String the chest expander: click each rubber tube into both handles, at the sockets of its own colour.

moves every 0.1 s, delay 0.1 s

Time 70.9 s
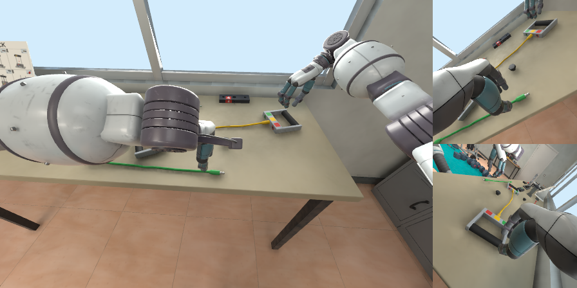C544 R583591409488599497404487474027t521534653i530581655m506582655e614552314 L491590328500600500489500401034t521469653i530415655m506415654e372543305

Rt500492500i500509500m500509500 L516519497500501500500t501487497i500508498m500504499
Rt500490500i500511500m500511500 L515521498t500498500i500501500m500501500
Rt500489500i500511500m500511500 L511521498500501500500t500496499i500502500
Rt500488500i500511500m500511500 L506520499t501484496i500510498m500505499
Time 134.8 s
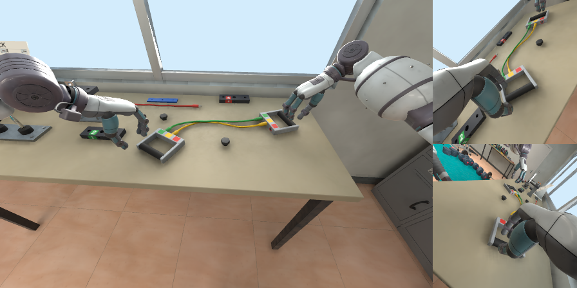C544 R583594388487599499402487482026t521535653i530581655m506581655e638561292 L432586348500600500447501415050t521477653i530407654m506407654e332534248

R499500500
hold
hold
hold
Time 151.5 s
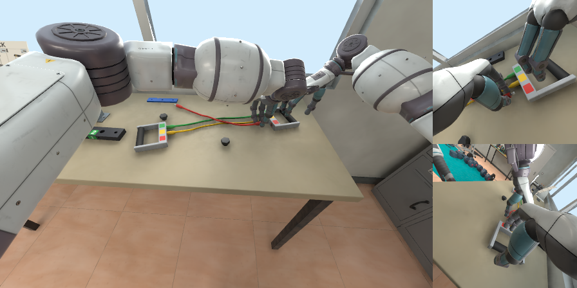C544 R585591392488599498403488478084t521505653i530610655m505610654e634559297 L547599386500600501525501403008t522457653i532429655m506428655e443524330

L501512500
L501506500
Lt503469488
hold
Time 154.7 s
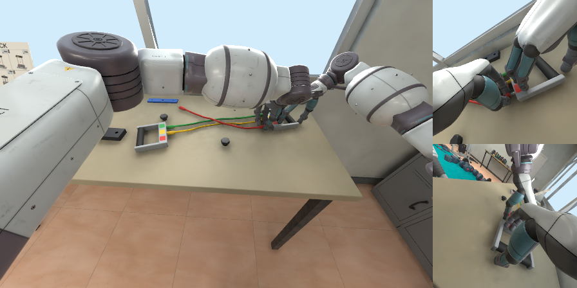C544 R580600391480598497404479480086t521505653i530613655m506610655e634565296 L552602386500600500525500403008t522457653i532429655m506428655e448528331

Ri502493501m499502500
Ri501489501
Ri501486501
Ri501484501
Rt501501500i501483502 L502502503
Ri500481502 L503502503
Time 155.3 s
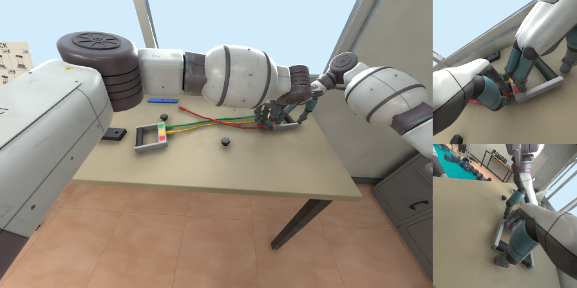C544 R580600391480598497404480480088t521505653i531618654m506609654e634565296 L552602386500600500525500403008t522457653i532429655m506428655e448528331

Ri500480502m499504501 L505502503500501500500
Ri500479501m499504500 L506502504
Ri500478501 L507502504500500500500
Ri500477501 L509502503500498500500
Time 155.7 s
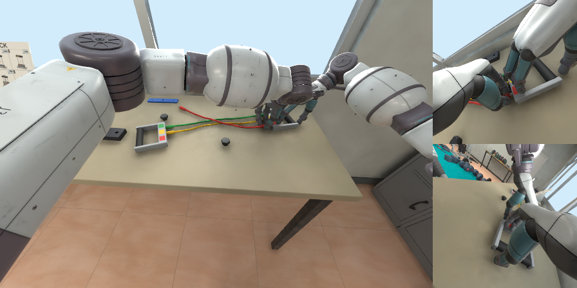C544 R580600391480598497404479480086t522506653i530617654m506609655e634565296 L553602387500600500525501403008t521457653i531430655m506428655e449528331

R500523501i500476501m500506501 L510502502500497500500
Ri500476501m500506501 L511503502499497499500e512499500
R500524501i500475501 L510503503499498499500
R499524501i500474500m500507501 L511503503500498500500
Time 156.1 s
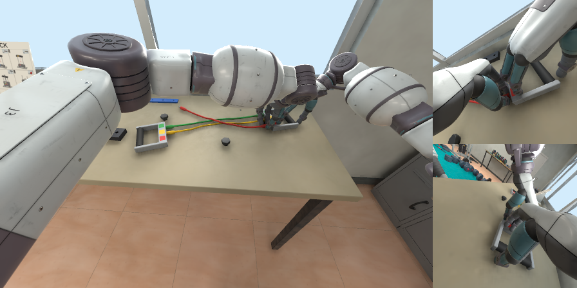C544 R579600391480598497404480480085t522506653i530615654m505608654e634565296 L555602387500600500528500404007t520457653i531430655m505427655e453528331

Ri500474500m500508501 L511503502
Rm500510501 L510503502
Ri499476500m500512501
Rm500513501
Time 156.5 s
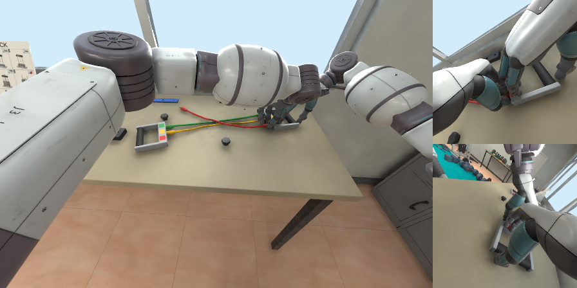C544 R579600391480598497404480480082t522506653i531612655m506606654e634565296 L556602387499600501531501405007t519456653i531430655m505426655e455528331

Ri499481500m500508501 Lt505473490i498517493m501512495
R500525501t500502500i499491500m500503501 L506503502499503499500t502487496i499508497m501505498
R499525501t500505500i499495500m500500501 L503503502499506499500t500501500i501500500m501500500
R498525501t500515500i499489501m500497500 L501503502500506499500i501500500m500499500
Rt501525498i499481500m500493499 Lt500501500i501500500
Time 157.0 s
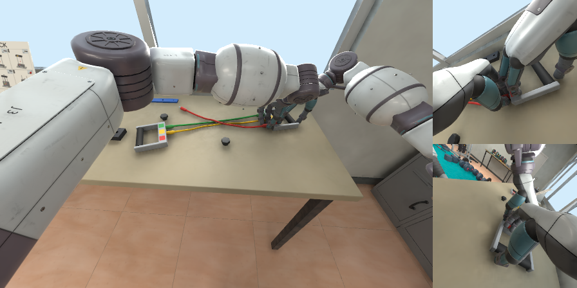C544 R579600391480598497404480480081t522507653i530612654m506606654e634565296 L556602387499600500529500404008t518457653i530430655m505426655e453528331

Rt500497500i500494501m500503501 L499506501500503499500i500499500m499499500
Rt500493500i500493501 L494509499499505500500t500501500i500498500m500498500
R498524501t500491500i500491501m500506501 L492510498t500505499i500494499m500495499
Ri500490501 L495508500499502500500t502507499i499494498m501495499
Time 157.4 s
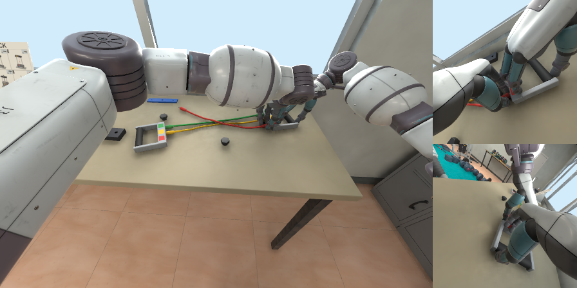C544 R579600391480598496404480480076t522512654i530613654m506604654e634565296 L554602386500600501522501403013t519459653i531426655m505424656e449528331

Rt500499499i500488501m500504500 Lt502505500i499494499
Rt500501500i500487502 Lt503503500i499496499
Ri501486502m500505500 Lt502501501i499497501m500499501
Ri501486501m501506500 Lt501496501i500502501m500503501
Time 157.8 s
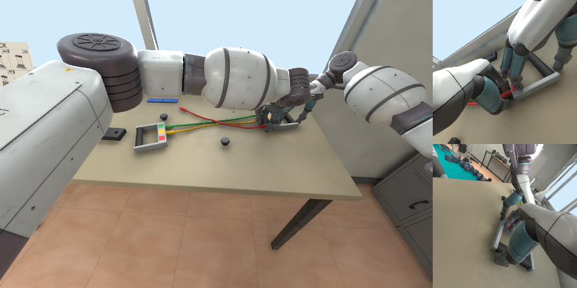C544 R579600391480598497404480480080t521508653i529613654m506604654e634565296 L553603386500600501520501402023t520464653i530419654m506422654e447528331

Ri501485501m501505501 Li500502501m500504501
Ri500484501m500505501 L499504504t500495500i500505500m500505500
R499525501i500484501m500506501 Lt500493500i500506500m500506500
Ri500483501 Lm500506500
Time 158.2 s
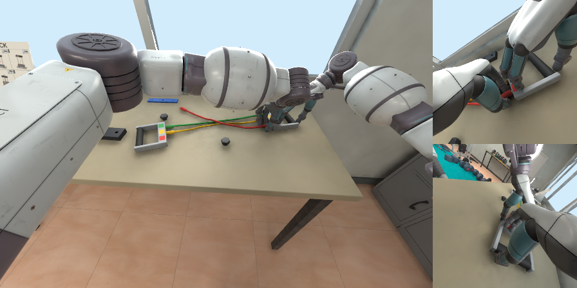C544 R578600391480598497404480480079t521508653i530611654m506605654e634565296 L553603386500600500520500402019t522462654i530420655m506424655e447528331

Rm500507501 Lt500494500i500506500m500500499
Ri500482501 Lt500496499i500503499m500503499
Ri500481501m500508502 Lt502474491i499517494m500510496
Lt505457479i499529487m501517493
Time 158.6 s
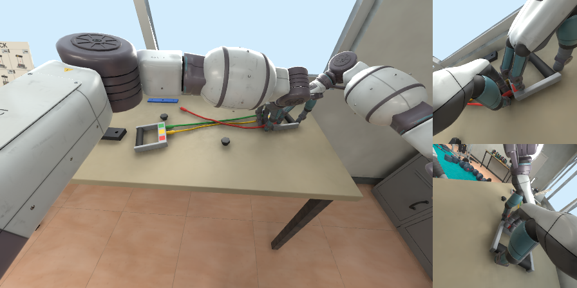C544 R578599391480598497404480480079t521508653i530611654m506605654e634565296 L553603386500600500521500402011t522458654i530425655m506427655e447528331

Ri500480501m499509502 Lt508447470i499536482m501520490
Ri500480500 L503504503m501520490
Ri500479500 L505503504500499500500
R499526501i500479499m499510501 L509502505499496501500e513497499
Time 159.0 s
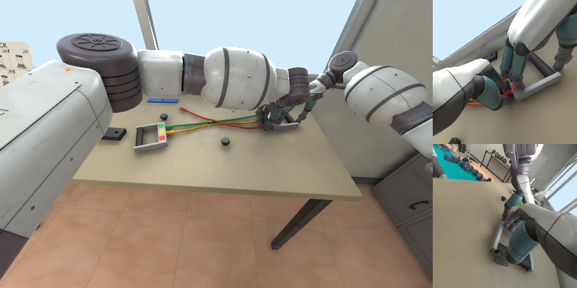C544 R578599391480598497404480480079t521508653i530611655m506605654e634565296 L553603386500600500521500402007t521455653i528426655m507429655e447528331

R498526501i500478499m499511501 L512501505499493502500t508448470e522496499
R498526501m499513501 L515500505500492502500e525501499
R498527501 L517501504500492501500t510447470i499535482m501522489e523507499
Rt500501500m499516502 L516501504500494500500e519508499
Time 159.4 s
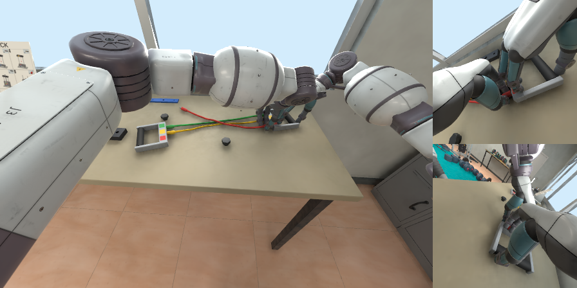C544 R578599391480598497404480480077t521508653i530608655m506603654e635565296 L554603386498600500527500404007t519455653i529428654m506428655e454528331

R498527501i499481499m499518502
Rt500502500m499519502
Rt500503500m499520502
Rt500501500i500484500m500513502
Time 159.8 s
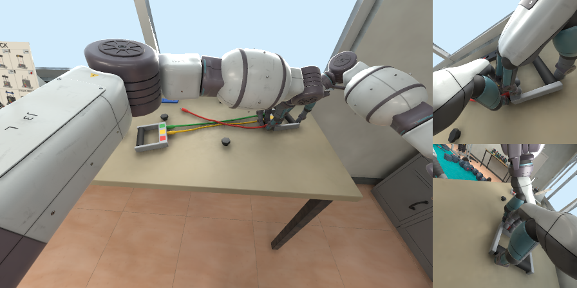C544 R578599391481598497404480480077t521507653i530606654m506602654e635565296 L556603387496600500534501406007t517455653i531428654m504427656e458531331

R497527501t500503500i500493500m500503501 L513501503499498499500
Rt501525498i500483499m500493500 L516501504499495500500e516508498
R496527501t503545493i499471497m500487498 L518501504500494500500e519513498
Rt504555489i499467495m501486497 L519501503500494499500e519514498
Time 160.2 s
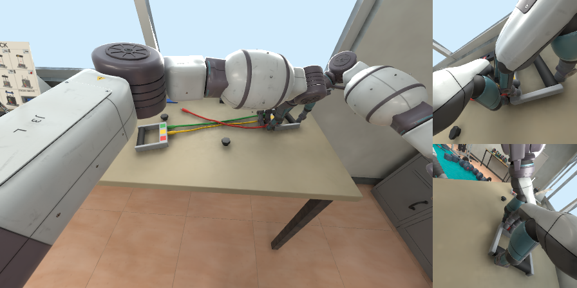C544 R578599391481598497404481480075t522506653i530604654m506598653e635565296 L557603387495600499539501408007t515455653i531429654m503426656e460532331

Rt503548492i500471497m501492498 L518501502500496499500e517512498
R494528501t503543493i500474497 L518501502500497498500e514511498
Rt502536496i500478499m500503502 Le510508498
Rt501528498i500483500m499505502
